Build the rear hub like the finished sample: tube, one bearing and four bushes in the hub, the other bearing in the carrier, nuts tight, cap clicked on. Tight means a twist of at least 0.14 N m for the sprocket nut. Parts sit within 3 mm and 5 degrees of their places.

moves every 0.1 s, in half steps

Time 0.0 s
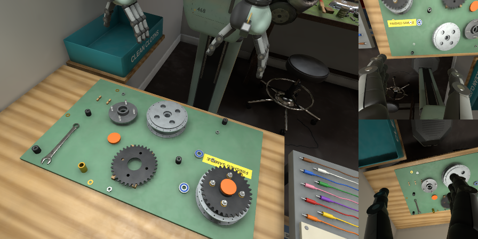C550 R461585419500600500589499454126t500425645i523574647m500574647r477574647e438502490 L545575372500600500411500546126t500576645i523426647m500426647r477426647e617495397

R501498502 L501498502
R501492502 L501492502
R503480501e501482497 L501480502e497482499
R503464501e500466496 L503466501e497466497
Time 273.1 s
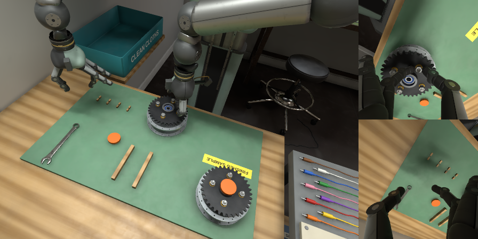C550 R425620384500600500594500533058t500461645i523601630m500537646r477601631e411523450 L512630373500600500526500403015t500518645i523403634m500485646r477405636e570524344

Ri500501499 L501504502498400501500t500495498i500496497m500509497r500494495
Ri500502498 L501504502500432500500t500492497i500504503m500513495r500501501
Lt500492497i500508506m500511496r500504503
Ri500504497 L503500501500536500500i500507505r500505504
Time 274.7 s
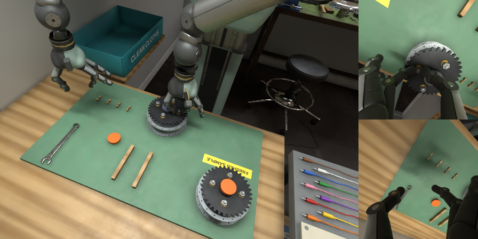C550 R425620384500600500594500533058t500461645i523603629m500537646r477601631e411523450 L512630373500600500401500489011t500515644i523420644m500487645r477417644e565511350

L502494504500410500500t500502500m500500499r500498499e508520489
L502496504500384500500m500499500
L502498504498380501500t500502500i500497499m500498501r500498499
L501500502498380501500t500501500r500498499
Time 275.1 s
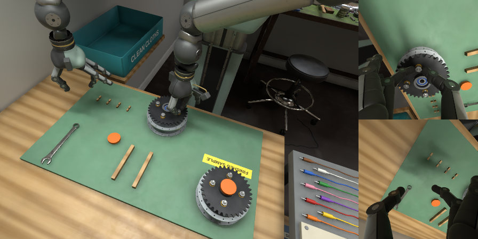C550 R425620384500600500594500533058t500461645i523603629m500537646r477601631e411523450 L512630373500600500442500418014t500517644i523418643m500486646r477414642e568516347

L501500502500380500500m500499500e507532488
L503500501500384500500i500491494m500498500r500493495
L503500501499384498500t500500501i500480486m500499501r500483487
L501502502500388500500t500499500i500483488m500503500r500485488
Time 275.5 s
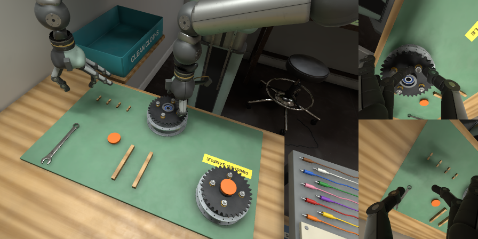C550 R425620384500600500594500533058t500461645i523603629m500537646r477601631e411523450 L512630373500600500526500403016t500518645i523404635m500484646r477405636e570524344

L501504502500400500500t500500501i500489491m500499501r500488490e504530494
L504504503500432500500t500497500m500502500
L501502502500474500500t500497499i500499499m500503499r500499499
L500502500500536500500t500494498i500504503m500508497r500505504
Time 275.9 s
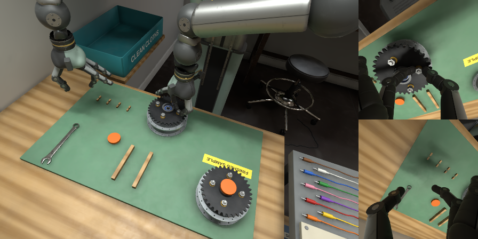C550 R425620384500600500594500533058t500461645i523603629m500537646r477601631e411523450 L512631373500600500559500419010t500516645i523398630m500488645r477398630e571528343

L500500500500590500500t500492496i500506505m500512495r500506505e487472511
L501500502500616500500t500492497i500506505r500506505
L503500501501620502500i500506505r500506505
L503498501501620502500i500507505r500507505
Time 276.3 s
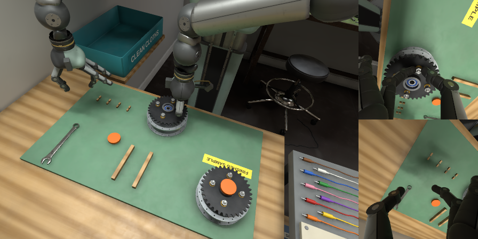C550 R425620384500600500594500533058t500461645i523603629m500537646r477601631e411523450 L512631373500600500479500402009t500515644i523406636m500489645r477406636e569522345

L503498501501620502500i500507504r500507505e488468512
L502498499500618500500i500507504r500507504
L502498499500618500500i500507504r500507504
L503498501501614502500i500507504m500512495r500506504e486468518
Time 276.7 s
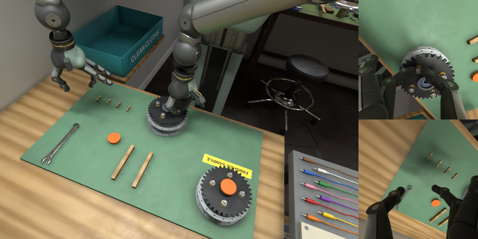C550 R425620384500600500594500533058t500461645i523603629m500537646r477601631e411523450 L512631373500600500411500454008t500514644i523414641m500488645r477414641e567515348

L503498501501604502500t500495498i500504502m500509496r500504502
L503496501500570500500t500498499i500499499m500503499r500499499
L503494501500522500500t500501500i500495497m500499500r500497498
L502492504500462500500r500496498
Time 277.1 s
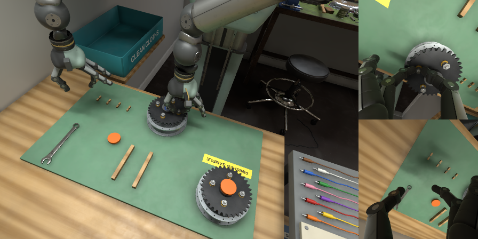C550 R425620384500600500594500533058t500461645i523603629m500537646r477601631e411523450 L512630373500600500401500488011t500515644i523414640m500487646r477414641e565511351

L502494504500410500500t500501500m500499500
L503506501500386500500t500501500e510536484
L503514501498388501500t500502500m500499500
L502512504498430501500
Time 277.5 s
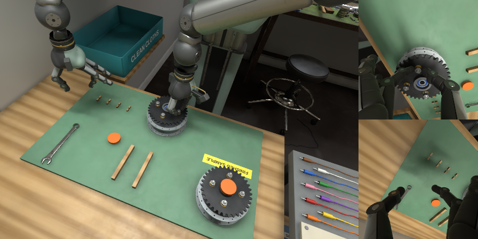C550 R425620384500600500594500533058t500461645i523603629m500537646r477601631e411523450 L511631373500600500437499423013t500516643i523412639m500486645r477413641e567517347

L505508502500474500500
Lt500502501m500499500
hold
R503498501 L504506500501494497500t500503501
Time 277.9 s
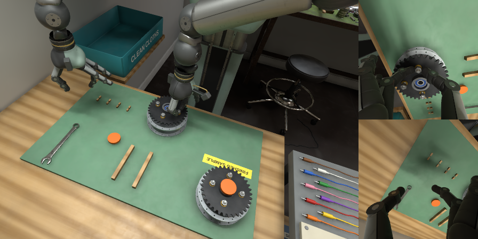C550 R425620384500600500594500533058t500461645i523603629m500537646r477601631e411523450 L511631373499600500441499419013t500516643i523412639m500486645r477413641e568518347

L505498502501452497500
L506492504499408498500
L504492503500386500500t500502501e510526488
L501496502500384500500t500501501i500485490m500498501r500485488e505524493
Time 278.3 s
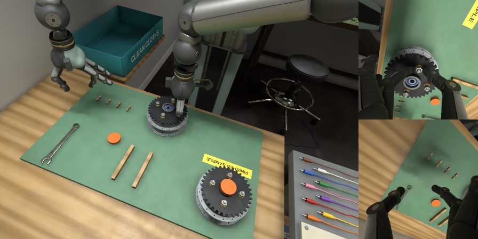C550 R425620384500600500594500533058t500461645i523603629m500537646r477601631e411523450 L512630373500600500504500400016t500519644i523412639m500485645r477412640e569522345

L501502502500388500500m500499501r500485489
L501504502500398500500t500497499i500492494m500505499r500491493
L503502501500432500500t500498500i500496497m500501501r500495496
L503502501498474501500t500500501m500498501
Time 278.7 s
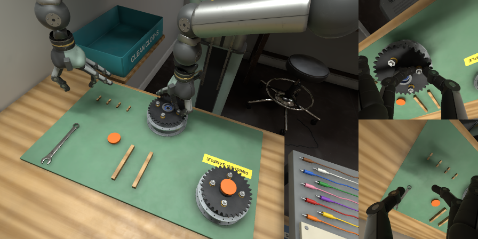C550 R425620384500600500594500533058t500461645i523603629m500537646r477601631e411523451 L512631373500600501561501421012t500518644i523399630m500488645r477398630e571528343

L502502499498536501500t500497500i500499500m500502500r500499499
L500502500500590500500t500494498i500505504m500507497r500504503e488476508
L501502502500614500500t500492497i500507505m500512495r500506505
L503502501500620500500i500508506r500506505
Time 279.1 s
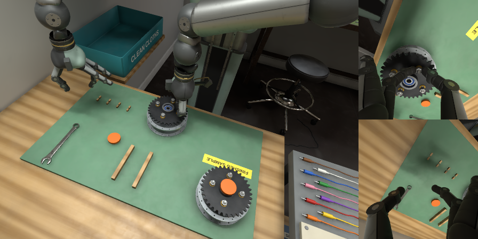C550 R425620384500600500594500533058t500461645i523603629m500537646r477601631e411523450 L512631373500600500502500400009t500515644i523406636m500489645r477402633e570524345

L503500501500620500500t500492498i500505504m500511496r500506505e488466512
L503500501500622500500r500506505
L503500501502620499500i500501500r500507505
L503500501502620499500r500506504e487468515
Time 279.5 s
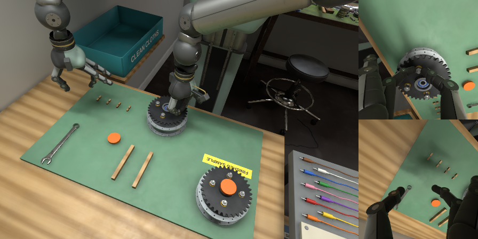C550 R425620384500600500594500533058t500461645i523603629m500537646r477601631e411523450 L512631373500600500423500436009t500515644i523411640m500488645r477409639e567517347

L503500501501614502500
L504500503501604502500t500495498i500502501m500509496
L504498503502568499500t500498499i500501501m500503499r500499499
L503496501502524499500t500501500i500499500m500499500r500498499
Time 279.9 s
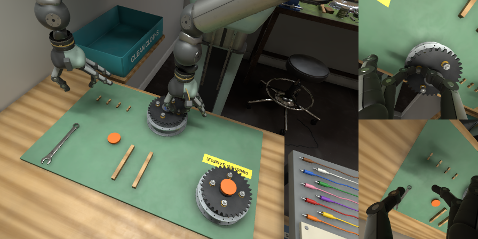C550 R425620384500600500594500533058t500461645i523603629m500537646r477601631e411523450 L512631373500600500400500492010t500515644i523412640m500488646r477412640e565511350

L502494504500462500500i500499500e503504496
L503492505500410500500t500501500m500499500
L504496503500386500500t500501500
L503498501498382501500t500502500m500498500e509530487
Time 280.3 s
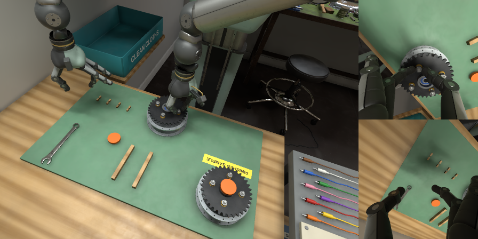C550 R425620384500600500594500533058t500461645i523603629m500537646r477601631e411523450 L512630373500600500426500433013t500517644i523411640m500486646r477410639e567515348

L501500502500380500500i500500499
L502500504500382500500m500499500
L501500502499382498500i500498498m500499500r500498499
L501500502499382498500i500484487m500499501r500488490e505532491
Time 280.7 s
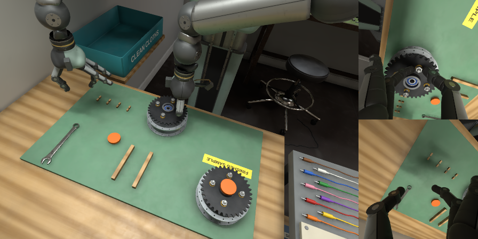C550 R425620384500600500594500533058t500461645i523603629m500537646r477601631e411523450 L512630373500600500504500400015t500518644i523414642m500485646r477409639e570522345

L501502502500386500500t500498499i500483487m500503499
L503504501498400501500t500500501m500500501
L503504501498434501500t500501500e501516497
L501502502500474500500t500498500m500504499r500496496
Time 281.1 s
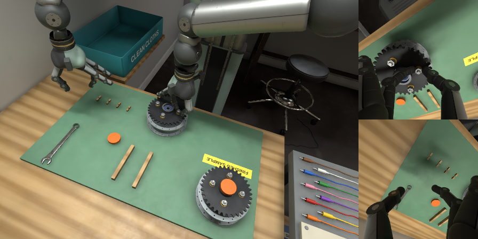C550 R425620384500600500594500533058t500461645i523603629m500537646r477601631e411523450 L512631373500600500561500421013t500518644i523401633m500487646r477402633e571528343

L500502500500536500500t500494498i500500499m500508497r500499499
L500502500500590500500t500491497i500504503m500512495r500503502
L502500499500616500500i500506504r500505504
L503500501500620500500i500504503m500512495r500505503e486464513
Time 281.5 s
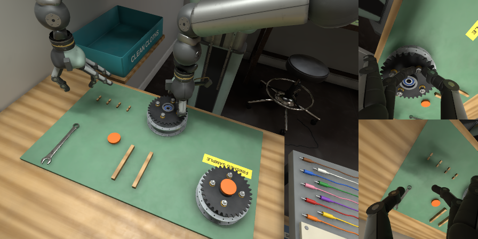C550 R425620384500600500594500533058t500461645i523603629m500537646r477601631e411523450 L512631373500600500502500400009t500515644i523409639m500489645r477408638e570524345

L503500501501620502500t500493498i500502501r500503502
L503500501501620502500
L503500501500620500500i500499500
L503500501500618500500e486468516
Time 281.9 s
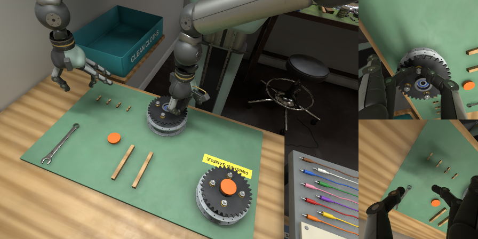C550 R425620384500600500594500533058t500461645i523603629m500537646r477601631e411523450 L512631373500600499423500437009t500515644i523413641m500489645r477413641e567517347

L501500502502612499500
L501498502502602499500t500495498i500499500m500509496r500499499
L503496501500570500500t500498499i500501501m500503499r500499500
L503494501500526500500t500501500m500499500
